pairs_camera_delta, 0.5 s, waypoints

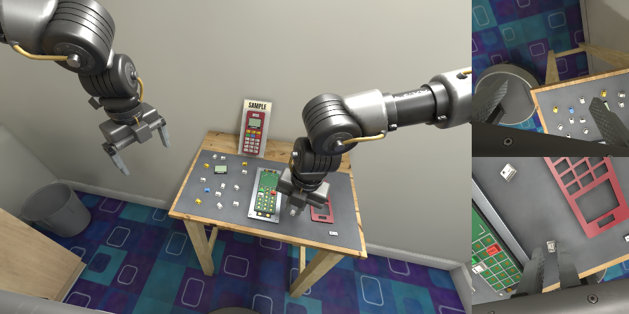R 156 137 572, 0 68 73, 88 35 -31, 18. L -224 -4 534, 0 68 74, 64 -57 52, 110. Base. Camera 542, 0 -68 -73

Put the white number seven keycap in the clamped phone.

R: position x=+2 y=+4 z=+3 rotation rx=-0.2 ry=+2.1 rz=+1.5 | L: position x=+0 y=+0 z=+0 | base forward=+0 left=+0 turn_left=+0.0
